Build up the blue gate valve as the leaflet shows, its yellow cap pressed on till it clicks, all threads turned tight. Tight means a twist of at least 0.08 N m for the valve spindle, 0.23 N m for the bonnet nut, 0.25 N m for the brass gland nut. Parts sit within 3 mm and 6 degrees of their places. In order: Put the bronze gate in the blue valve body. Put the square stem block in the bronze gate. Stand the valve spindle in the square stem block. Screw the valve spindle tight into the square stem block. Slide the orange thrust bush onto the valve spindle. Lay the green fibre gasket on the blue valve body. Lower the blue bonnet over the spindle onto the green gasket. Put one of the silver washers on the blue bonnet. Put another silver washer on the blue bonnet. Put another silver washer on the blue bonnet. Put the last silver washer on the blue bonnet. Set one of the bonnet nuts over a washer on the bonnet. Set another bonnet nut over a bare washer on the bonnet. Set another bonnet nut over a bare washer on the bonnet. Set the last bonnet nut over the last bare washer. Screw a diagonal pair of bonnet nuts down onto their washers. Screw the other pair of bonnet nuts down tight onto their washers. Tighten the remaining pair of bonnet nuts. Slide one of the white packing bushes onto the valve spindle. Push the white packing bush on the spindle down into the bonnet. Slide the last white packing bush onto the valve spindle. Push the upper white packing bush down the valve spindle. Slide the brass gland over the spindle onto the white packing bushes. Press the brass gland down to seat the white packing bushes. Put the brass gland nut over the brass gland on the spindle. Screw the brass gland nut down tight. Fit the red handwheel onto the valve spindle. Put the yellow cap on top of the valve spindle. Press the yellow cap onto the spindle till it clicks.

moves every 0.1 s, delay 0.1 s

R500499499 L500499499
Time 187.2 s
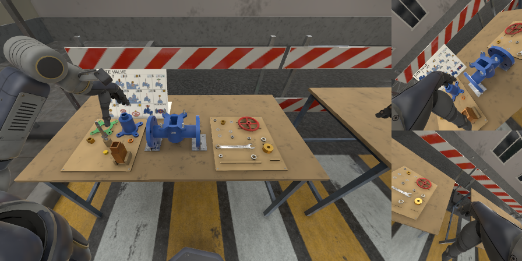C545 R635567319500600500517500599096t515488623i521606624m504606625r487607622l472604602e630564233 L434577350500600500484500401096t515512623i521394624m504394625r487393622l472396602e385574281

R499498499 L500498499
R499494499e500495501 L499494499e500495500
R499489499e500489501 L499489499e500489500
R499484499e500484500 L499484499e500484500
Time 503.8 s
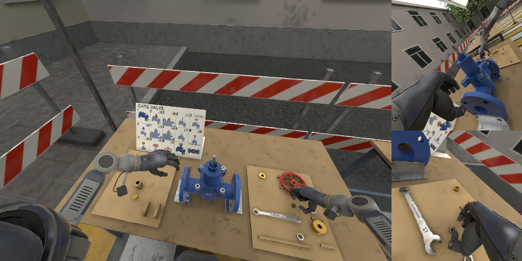C545 R618682312482598494467500594014t517526606i517568607m507544574r490540566l479539559e618601225 L475636328543589515416545470040t515481624i521426625m504426625r488425622l472423609e405619245

Re483522498
Re482522500
Re481521502
Re481520504
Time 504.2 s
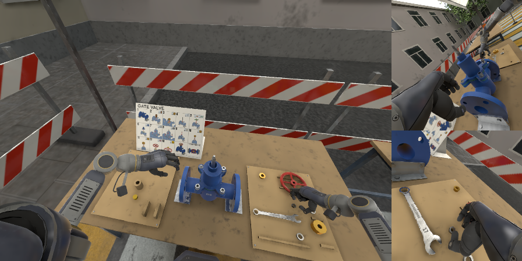C545 R618682312482598494467500594014t517526606i517568607m507544574r490540566l479539559e611610224 L475636328543589515416545470040t515481624i521426625m504426625r488425622l472423609e405619245

Re481519506
Re481517507
Re481516508 L500500499
Re481515510
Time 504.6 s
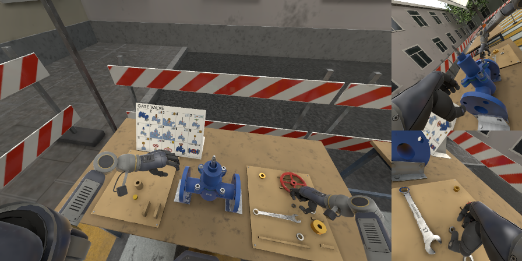C545 R618682312482598494467500594014t517526606i517568607m507544574r490540566l479539559e602618226 L475636328543589515416545470040t515481624i521426625m504426625r488425622l472423609e405619245

Re482513511
Re483511511
hold
Re495503504
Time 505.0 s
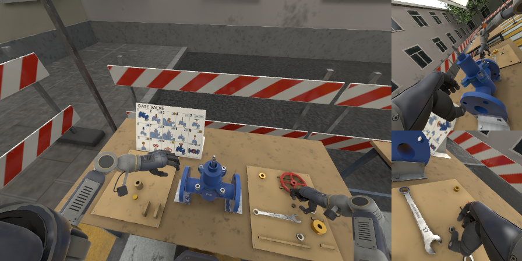C545 R618682312482598494467500594014t517526606i517568607m507544574r490540566l479539559e594624231 L476636328543589515416545470040t515481624i521426625m504426625r488425622l472423609e405619245

hold
hold
hold
R500492499500505500500
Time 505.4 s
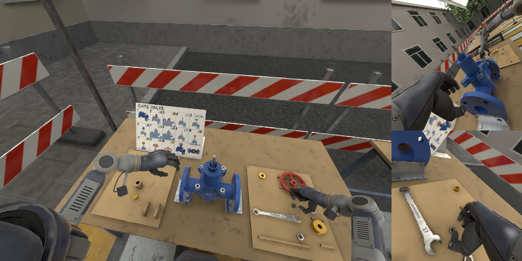C545 R618682312482598494467500594014t517526606i517568607m507544574r490540566l479539559e593625232 L476636328543589515416545470040t515481624i521426625m504426625r488425622l472423609e405619245

R499485499500511500500
R499487498500515500500
R499494498500516500500
R499506499500511500500
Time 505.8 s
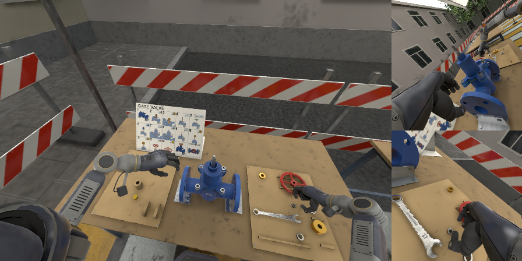C545 R618678312481598497484500599014t517526606i517568607m507544574r490540566l479539559e588627229 L476636328543589515416545470040t515481624i521426625m504426625r488425622l472423609e405619245

R500515499500505499500
R500513499500502500500
R500506499
hold
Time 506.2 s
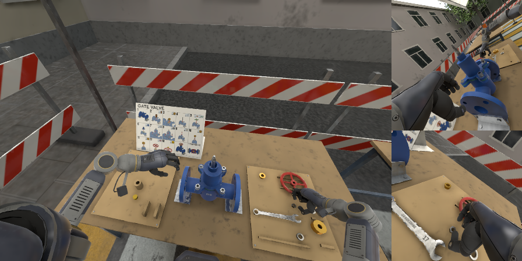C545 R618682312481598498492500600014t517526606i517568607m507544574r490540566l479539559e584629228 L476636328543589515416545470040t515481624i521426625m504426625r488425622l472423609e405619245

hold
hold
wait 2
R500509500500499500500
R500518500500498499500
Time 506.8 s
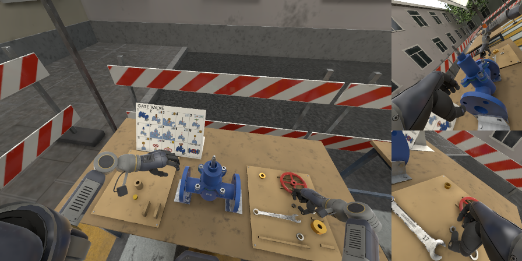C545 R618683312481598498491500600014t517526606i517568607m507544574r490540566l479539559e584629228 L476636328543589515416545470040t515481624i521426625m504426625r488425622l472423609e405619245

R499517500
R500511499
R500507499
R500504500
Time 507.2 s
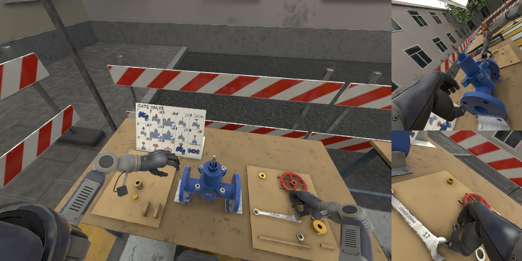C545 R618690312482598498490500599014t517526606i517568607m507544574r490540566l479539559e584629229 L476636328543589515416545470040t515481624i521426625m504426625r488425622l472423609e405619245

R499502499
hold
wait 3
Rt500504500i500495500
hold
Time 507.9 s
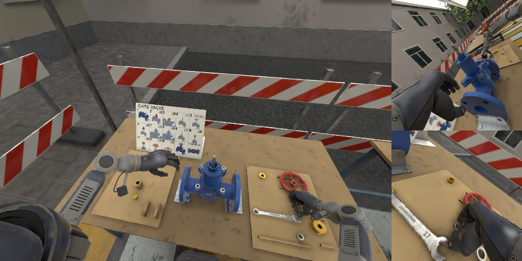C545 R618691312482598498490500599014t517527606i517568607m507544574r490540566l479539559e584629229 L476636328543589515416545470040t515481624i521426625m504426625r488425622l472423609e405619245

hold
R500500500t500502500i500495500
hold
Rt500502500i500495500
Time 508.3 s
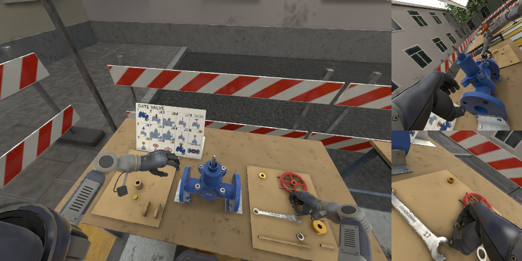C545 R618691312482598498490501599007t517531606i518561608m507544574r490540566l479539559e584629230 L476636328543589515416545470040t515481624i521426625m504426625r488425622l472423609e405619245

Rt500500499i500499500
Rt501505498i501495497m500500498r500501498l500500499
Rt501509496i502492495m500500497r500500497l500500497
R500500499t501510496i502491495m500500497r500500497
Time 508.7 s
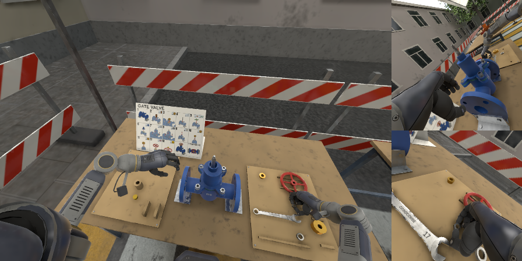C545 R618691312482598498490500599005t518531606i518560607m507544573r490540565l479540559e584629230 L476636328543589515416545470040t515481624i521426625m504426625r488425622l472423609e405619245

Rt501511495i502489494m500500497r500500497l501500498
Rt500509496i501490495m500500497r500500497l501501498
R500499499t500505498i501493498m500500497r500500497l501501498
R500497499t500507497i501492497m500500497r500500497l500500498
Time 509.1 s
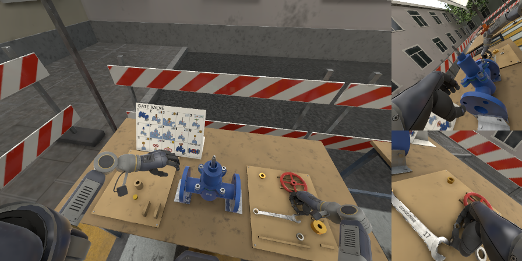C545 R618691312482598498490500599005t518532606i518560608m507544569r490540561l479540555e584629230 L476636328543589515416545470040t515481624i521426625m504426625r488425622l472423609e405619245

R500495499t500504498i501494497m500500497r500500497l500500498
R499492499m500500497l500500498
R499488499m500500497r500501498l500501498
R500484500m500501498e504498497
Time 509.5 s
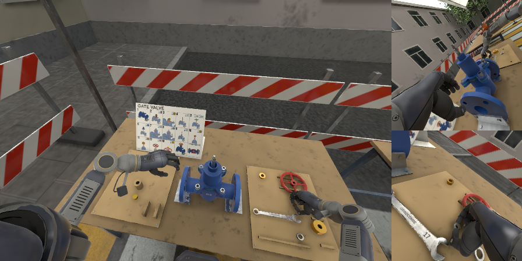C545 R618688312482598498490500599005t518532606i518560608m507544565r490540558l479540553e584629229 L476636328543589515416545470040t515481624i521426625m504426625r488425622l472423609e405619245

R500483500
R500484499m500501499r499501499l500501499
R500488499
hold
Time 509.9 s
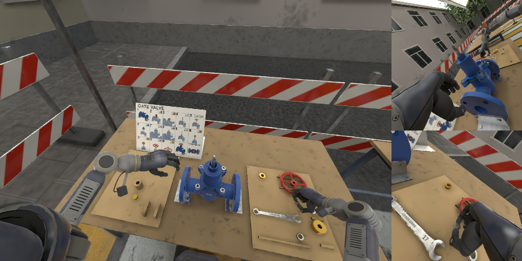C545 R618681312482598498490500599005t518532606i518560608m507545563r490541557l478542551e585629228 L476636328543589515416545470040t515481624i521426625m504426625r488425622l472423609e405619245

Rr500502499
hold
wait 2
R491494504500497501500
R481487509500493501500
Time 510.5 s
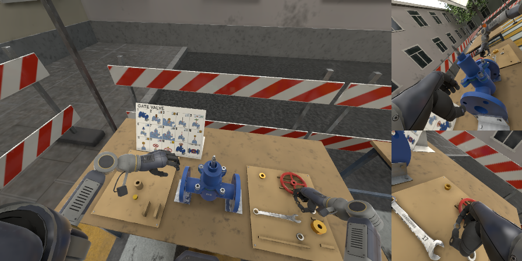C545 R618681312482598498490500599005t518532606i518560608m507545563r490543556l478542551e585629228 L476636328543589515416545470040t515481624i521426625m504426625r488425622l472423609e405619245

R472481514500490500500
R465477517501488500500
R461474519501487500500
R459473520500486500500e512494512
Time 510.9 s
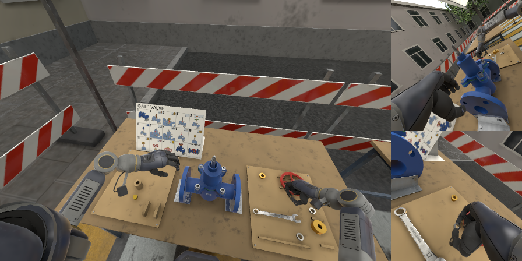C545 R606673318482598495476500597005t518532606i518560608m507545563r490543556l478542551e586629230 L476636328543589515416545470040t515481624i521426625m504426625r488425622l472423609e405619245

R459472520500486500500e515492515
R460472520500486500500i501493497e514491519
R459473520500486501500t499504498i501494497e514490523
R459473520500486501500e514488527
